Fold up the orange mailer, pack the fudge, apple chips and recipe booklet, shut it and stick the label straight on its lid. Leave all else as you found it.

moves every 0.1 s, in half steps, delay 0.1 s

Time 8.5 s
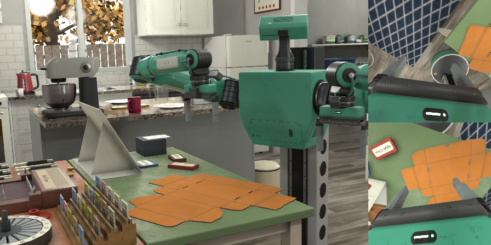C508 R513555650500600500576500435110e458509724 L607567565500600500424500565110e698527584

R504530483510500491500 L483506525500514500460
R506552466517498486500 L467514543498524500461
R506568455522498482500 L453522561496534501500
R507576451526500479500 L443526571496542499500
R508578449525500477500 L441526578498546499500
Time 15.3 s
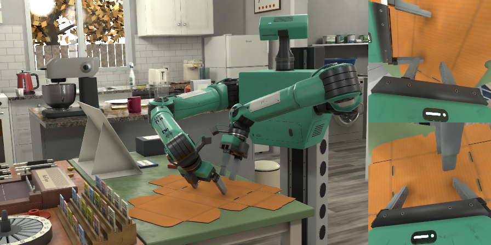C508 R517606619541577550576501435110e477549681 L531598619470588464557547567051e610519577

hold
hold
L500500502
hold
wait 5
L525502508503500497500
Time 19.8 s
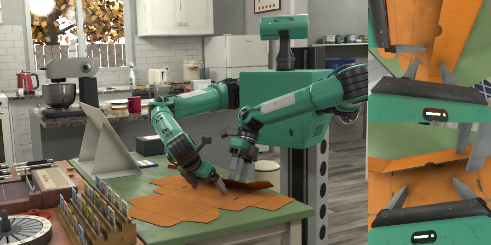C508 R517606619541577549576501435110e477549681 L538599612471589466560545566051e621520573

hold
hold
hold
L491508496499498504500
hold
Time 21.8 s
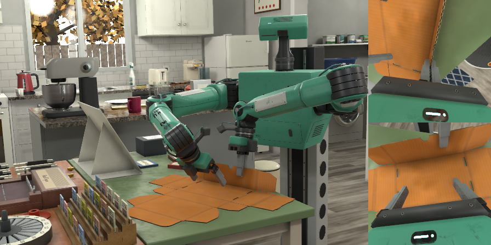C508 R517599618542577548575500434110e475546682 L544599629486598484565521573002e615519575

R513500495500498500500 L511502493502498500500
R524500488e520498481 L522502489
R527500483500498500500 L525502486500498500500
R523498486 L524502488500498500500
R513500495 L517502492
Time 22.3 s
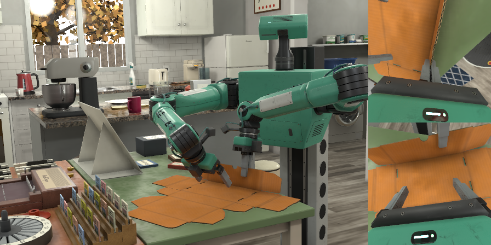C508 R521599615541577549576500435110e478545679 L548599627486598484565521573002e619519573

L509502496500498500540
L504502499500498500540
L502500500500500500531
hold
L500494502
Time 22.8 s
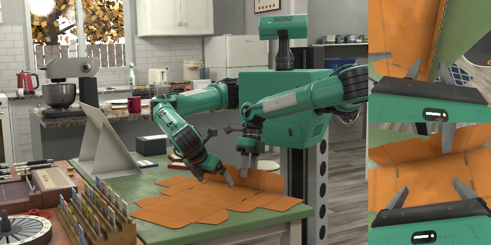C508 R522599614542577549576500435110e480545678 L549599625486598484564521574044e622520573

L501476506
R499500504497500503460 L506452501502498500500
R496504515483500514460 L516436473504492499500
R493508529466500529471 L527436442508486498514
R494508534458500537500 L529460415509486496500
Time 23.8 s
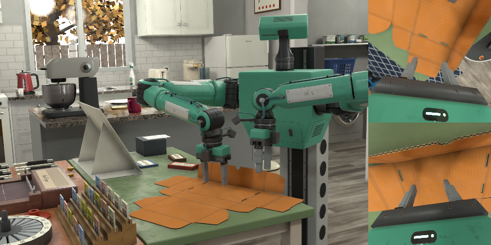C508 R522604626500600501576501435066e466531695 L556586592495600495551507586058e648519570

R506518523473500523500 L431524412503492495500e432514498
R503526514488500509500 L420524416503494495500e418522499
R501530506 L418526417501494496500e410526503
R500526502 L415528422501494498500e403526509
R500526502 L407526432505494497500e393530518
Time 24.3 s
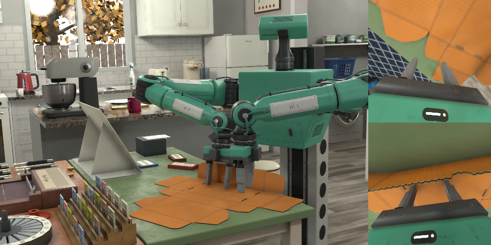C508 R524608630485598484576501435066e465528697 L537593568500600500546500589058e633524570

L399528440507496496500e377538528
R500526502501500498500 L399526450505496497500e371540537
L408522459505496497500e374540549
L431516469
L455510482502500500500
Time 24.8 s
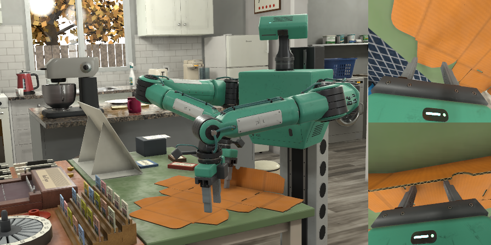C508 R524608630485598484576501435066e465528697 L513600553504600508542491590058e601533578

R500526502 L478504493500500500500
hold
hold
hold
hold
R500532502 L501518506
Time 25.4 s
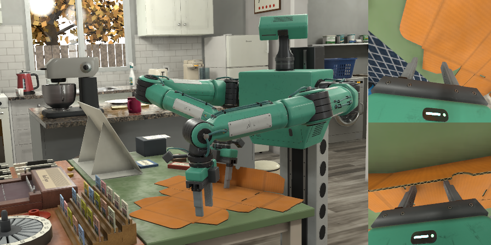C508 R524608630485598484576501435066e465528697 L509601551504600508542491590058e593536583

R500534502 L502538510
R499536502 L502542510500502500500
L504532507
L509516510
L512508514
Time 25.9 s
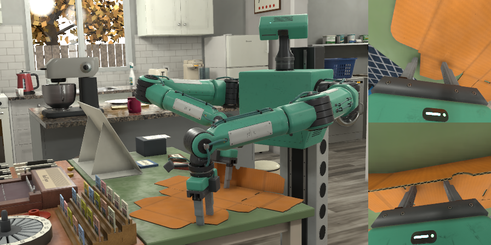C508 R524608630485598484576501435066e465528697 L509608553503600507543492590059e595540581

L514508517
Re500524498 L514506515e513494493
L510500514500500498500
L505490513496500501500
L503476514493500504500
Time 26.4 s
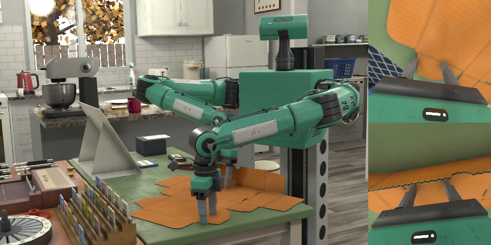C508 R524608630486598484577501436066e465528697 L512608555502600505542495590059e599538579

L504464516489502505500
L506456517485504506500
L509454518483506508500
L514454523480512511500
L519454526478520511500e551454488
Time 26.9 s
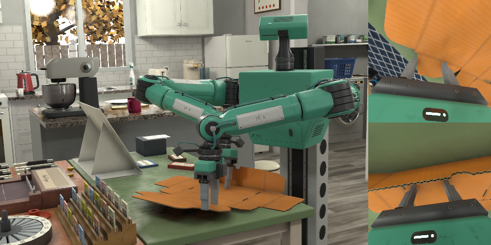C508 R524608631486598484577501436066e465528697 L513597556493599487543515589059e610527575

L522458532478524511500
L525464535479524513500
L525472535481524513500
L519476528486520510500
L497476497503506497500
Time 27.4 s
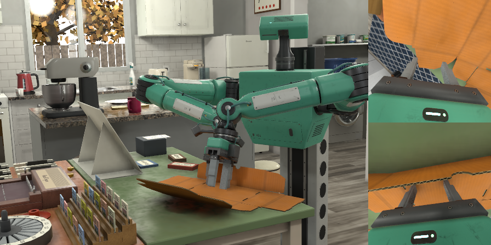C508 R524608631486598484577501436066e465528697 L520586563476592468556540573058e625518572

L472486470523494484500
R496536499 L458514461536484477500
L458544461541476474500
L466566469541476474500
L474580479538482477500e393572542
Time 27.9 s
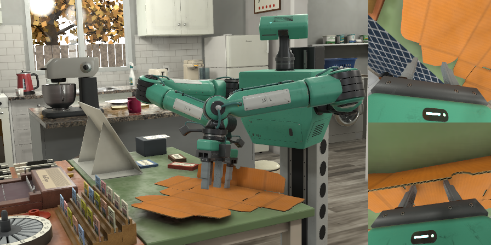C508 R524608631486598484577501436066e465528697 L512590555495600492550509586058e603528578

L485578489531488484500e411566540
L492564494524490488500
L504540499515494492500
L511518510
L518482516503500497500
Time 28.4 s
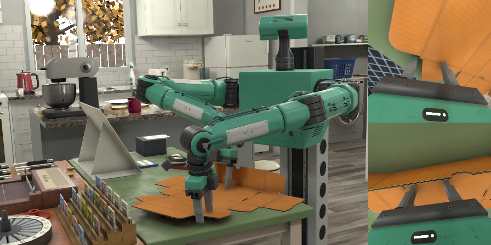C508 R524608631486598484577501436066e465528697 L509606553507598516542483589058e589540585

L520452522507504496500
L525432525511514495500
L533428533515524492500
L543432543514530490500e522464489
L549440548514532490500e528462487
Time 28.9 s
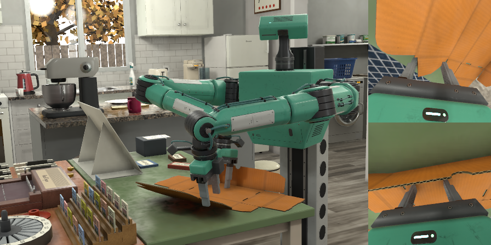C508 R524608631486598484577501436066e465528697 L515593559512597521549475583059e595533581

L548452546512524491500
L541468542510514491500
L525484527
L509494512
L501500504501502498500
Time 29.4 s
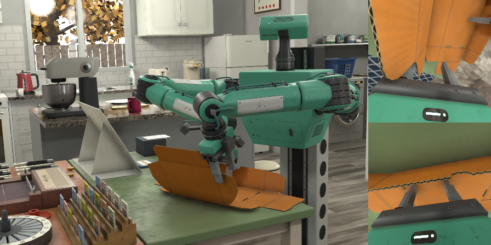C508 R524608631486598484577501436066e465528697 L526581569522594526561466571059e604526577

hold
L498504500501502498495
L504516491503500495500
L511530479506498492495
L515536470506496492500
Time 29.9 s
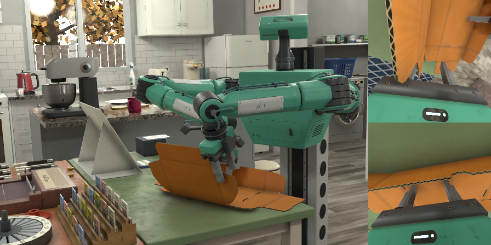C508 R524608631486598484577501436066e465528697 L527582569524593528561464570054e604527578

L513534470507496494495
L509522479505498497500
L504510493501500498495
hold
L498500500500500500495
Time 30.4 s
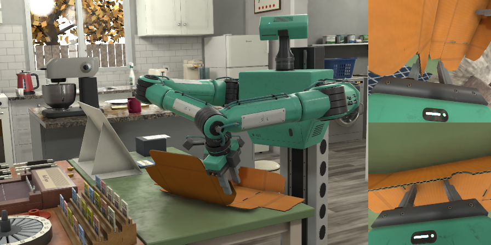C508 R524608631486598484577501436066e465528697 L530589563528590533558457569039e602532578

hold
L500500500500500500495
hold
L500500500500500500495
hold
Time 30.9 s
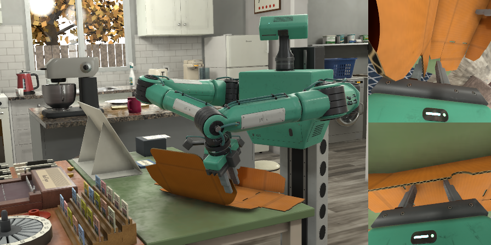C508 R524608631486598484577501436066e465528697 L530589563527590533558457569029e602532578

L500500500500500500495
hold
L500500500500500500495
hold
L500502500500500500495
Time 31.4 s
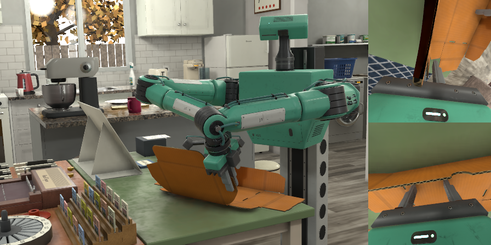C508 R524608631486598484577501436066e465528697 L530588563527590533558457570015e602532578

hold
L500502500500500500497
hold
L500500500500502500497
hold
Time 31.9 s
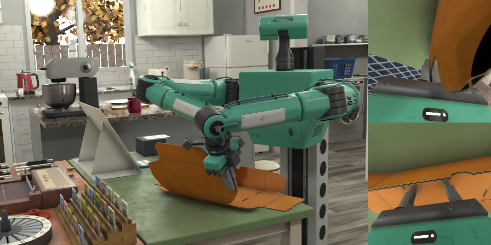C508 R524608631486598484577501436066e465528697 L529589563527590533557457570003e602532578

hold
hold
L501500504
L506488509499502502504
L512470518493502506500e534472488
L521460526490502509500e552462483
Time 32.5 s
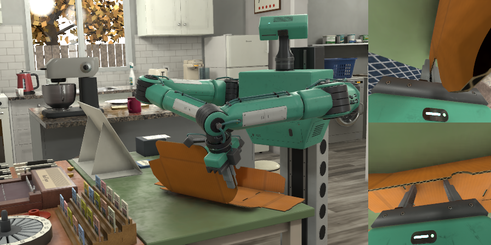C508 R524608631486598484577501436066e465528697 L530587563525592530559461571002e604531577

L524458531490502509500e554464485
L527462537492502508500
L531466542491502506500
L536474545493504506500
L537482549495504505500
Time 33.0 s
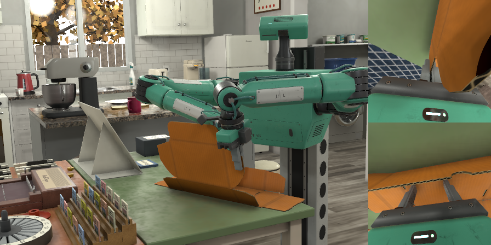C508 R524608631486598484577501436066e465528697 L537576571514597517561477576002e620521573

L539492550495502503500e546488493
L539500552497502503500e544488495
L539512552499504502500
L537522551499504502500
L534534547498502500500
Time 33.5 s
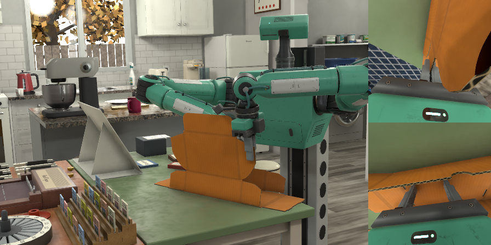C508 R524608631486598484577501436066e465528697 L547574583507599509563488577002e635517571

L531542544500500500500
L525548535
L519546526
L511536518503502497500e501512498
L505528513e498506499
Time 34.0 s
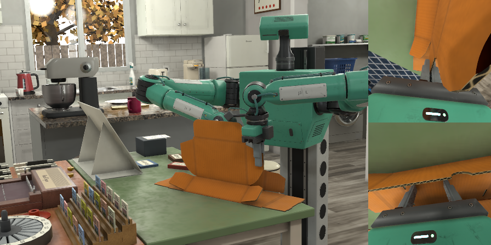C508 R524608631486598484577501436066e465528697 L554581591505600506563493577002e642520570

hold
L502522508
hold
hold
hold
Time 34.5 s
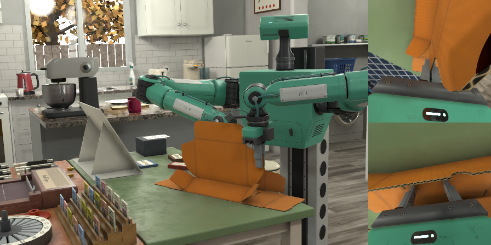C508 R524608631486598484577501436066e465528697 L554582592505600506563492577002e643520570

hold
hold
hold
hold
hold
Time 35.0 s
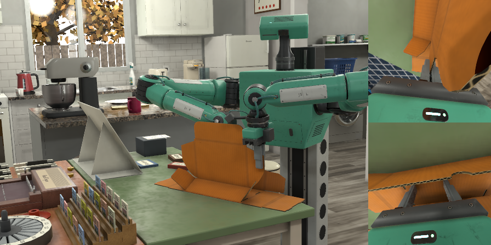C508 R524608631486598484577501436066e465528697 L554582592505600506563492577002e642520570

L490494494505502497490
L479474482
L467464467500500500500
L461464458493500506500
L458476453484500512500e487482505
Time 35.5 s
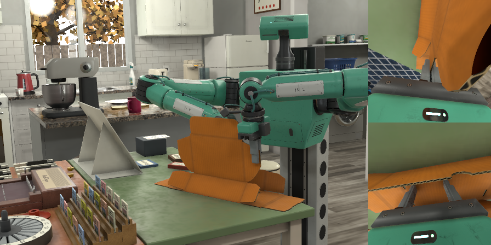C508 R524608630486598484576501436066e465528697 L550576587506600508564490576002e639519570

L460492454483498514531
L465504459501498498500
L473508463525498477500
L486504458536500471500
L501502452535500473500
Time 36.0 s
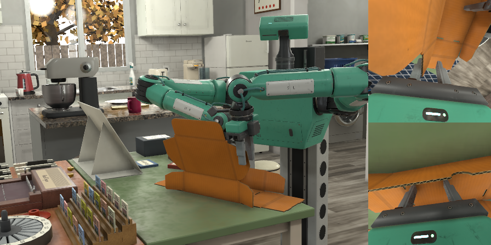C508 R524608630486598484576501435066e465528697 L541574574514597517563478575033e626520572

L520510454527498491500
L530524462520496516500e546528487
L532542472518492539500e592540480
L525554484518490555500e619560481
L520556489519488563500e627572490
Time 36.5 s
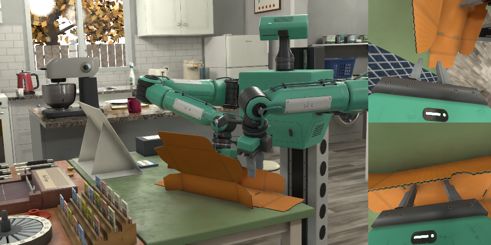C508 R524608630486598484576501435066e465528697 L547581566500593537564472571033e634527569

L518552489519488563500
L516540490514490550500
L511528493511494536500
L504514499507496519500
hold
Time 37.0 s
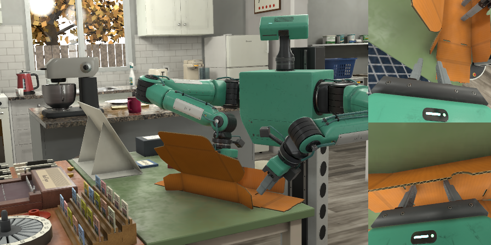C508 R524608630485598484576501435066e465528697 L552591563456576547566492575033e663545570

hold
hold
L488516495500502500467
L479532489
L471548484500502500500
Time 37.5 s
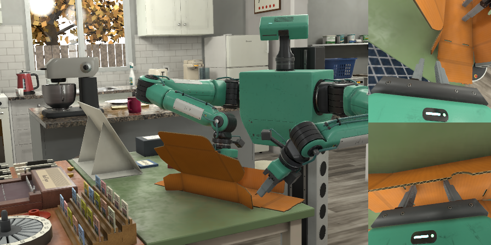C508 R524608630485598484576501435066e465528697 L549595562456576548567492574005e661546569

L463552491e453520495
L433542531e439514494
L417526574e439510496
L466508574e487500499
L535496549498500499500
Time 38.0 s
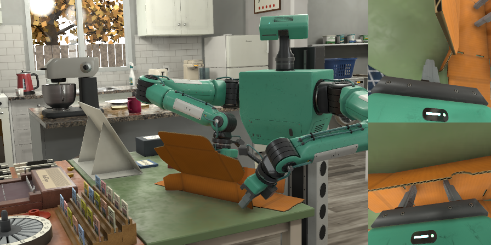C508 R524608630486598484576501435066e465528697 L535604571457576548567492573000e649550568

L566490542487498497500
L561492549478496493500
L538492557478496493500
L517496562479496497500e523472503
L501500553468492506500
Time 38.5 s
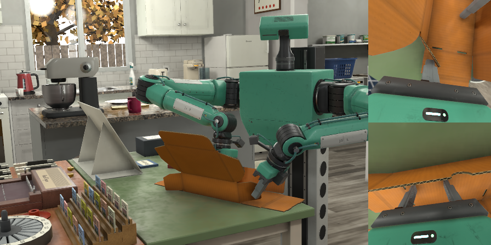C508 R524608630485598484576501435066e465528697 L549602586458585532564503576000e664543570

L490500542456488513500
L478496538456490515500
L466496539466492512500
L446500534481494507500
L432504525
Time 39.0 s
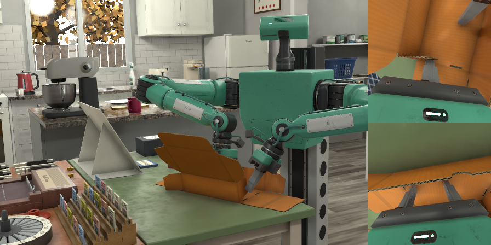C508 R524608630485598484576501435066e465528697 L543601596448585501556534576000e662539569

L434506510e430502492
L448506496e450496498
L472504494
L489502497
hold
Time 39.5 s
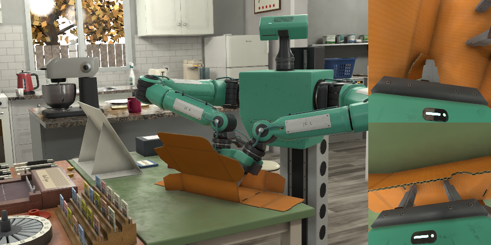C508 R524608630486598484576501435066e465528697 L531603598448585500555534576000e646539568

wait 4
L500502498
hold
hold
hold
L525498502
L554494501504502499500
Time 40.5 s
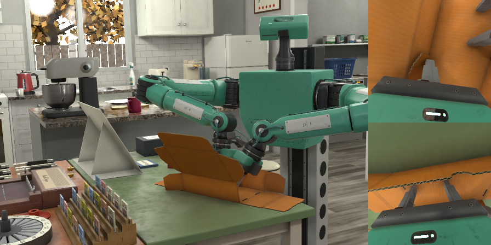C508 R524608630486598484576501435066e465528697 L531603598448585500555535576000e646539568

L569494487517506496500
L574494476533508490500
L580486472537510485500
L584478480535510483500
L587476495525508486500
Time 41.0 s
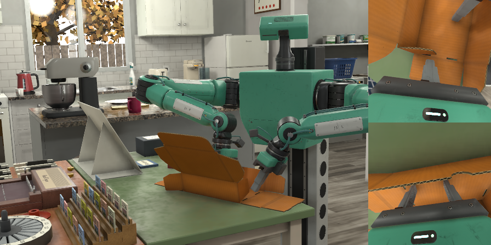C508 R524608630486598484576501435066e465528697 L552600593455587522562512577000e666539570

L592480513516506490500e576494525
L591486525e579494530
L587494537503500497500e583498536
L578504551e572502536
L563514563
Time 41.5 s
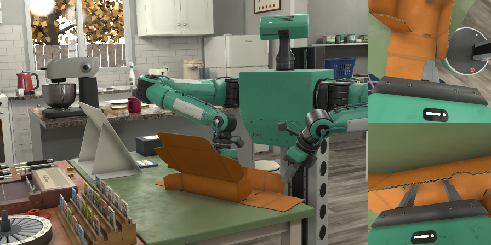C508 R524608630485598484576501435066e465528697 L576596598461586532565501576000e688539578

L520528565
L474536554
L441530512
L425518471501502498500
L420508460504502491500e406494461
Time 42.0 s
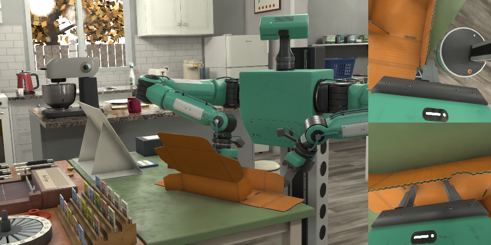C508 R524608630485598484576501435066e465528697 L574602608462587533565500576000e688541578

L416510475508506484500
L411510499514508472500
L422506519517508467500
L439498548511506479500
L455498569504502493500e426496493
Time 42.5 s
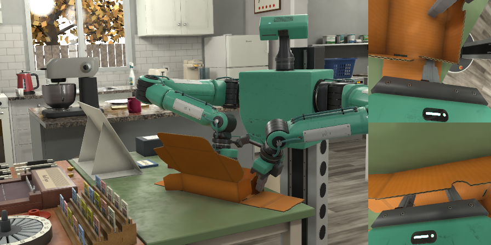C508 R524608630486598484576501435066e465528697 L552603608484588544567477570000e652540568

L478498569e458494498
L495500555e484496500
L501500531e494500499
L501500506
L501500477
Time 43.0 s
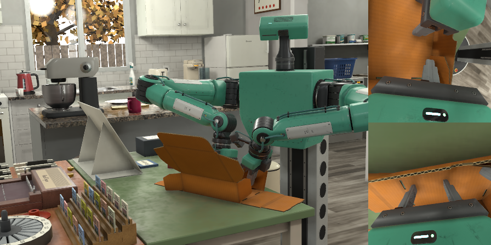C508 R524608630485598484576501435066e465528697 L550603620484588544567477570000e646539568

L503500452498500500500
L510498440492498508500
L520496438483494514500
L531492441477484514500e572484507
L539488439477472508500e575474511
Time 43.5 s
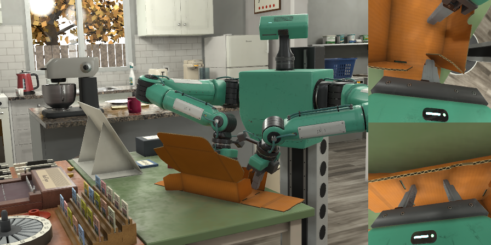C508 R524608630485598484576501435066e465528697 L554602605474591533564490576000e659538569

L542486428486456491500e556476511
L542486418496442474540e529474507
L536494429503434470540e515478504
L530498447504430474536e511482503
L527502458503422477500
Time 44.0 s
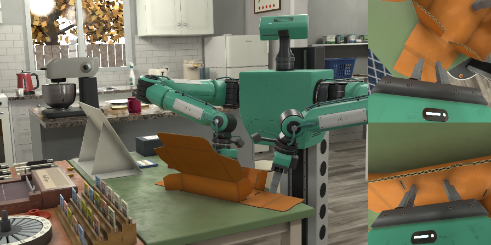C508 R524608630485598484576501435066e465528697 L564600588478596517521488597041e667533571

L523504466503414477500
L523506468503412479500
L524506470503414479500e498484500
L522506472502422481500
L517504477500434484500
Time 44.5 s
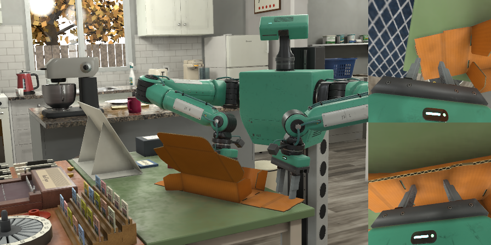C508 R524608630485598484576501435066e465528697 L571601578489599506443489581044e669529571

L509502487502462489500
L501500498501488496500
L500500500500498500500
hold
L498504500
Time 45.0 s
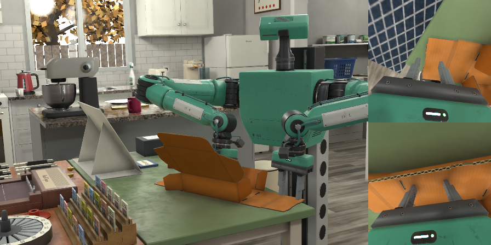C508 R524608630485598484576501435066e465528697 L573601576494600505424492565044e668529571

L493520504
L491536504
L492536502
L494528501
L491516506
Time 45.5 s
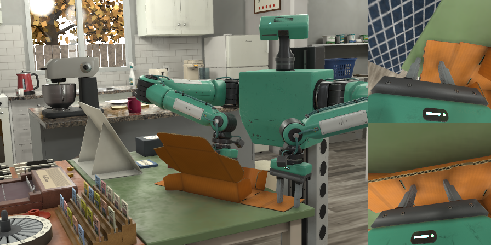C508 R524608630485598484576501435066e465528697 L571608576494600505425492565045e665531570

L486510512
L483508514e479498497
L481506517
L484498512502500500500
L488488511500500498500
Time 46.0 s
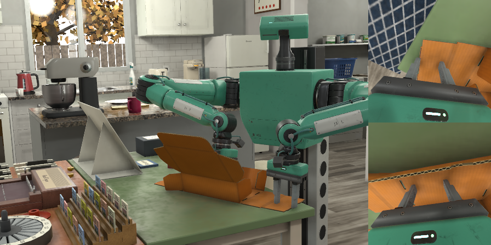C508 R524608630485598484576501435066e465528697 L570608578496600503424494565046e663530570

L486478512492502492500
L485474514484502483500
L481474517480500476500
L480474519479500474500e418462501
L477476522479502474500
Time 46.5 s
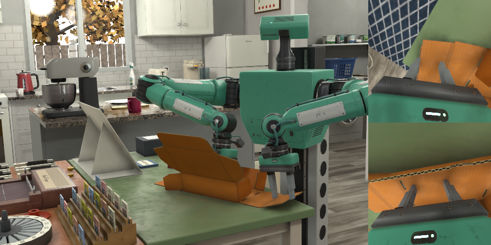C508 R524608630485598484576501435066e465528697 L569602579513599489425517564046e652525569

L475480523479502474500
L475486523480500476500
L473490523483500479500
L473492525491502488500
L477492522500502500500
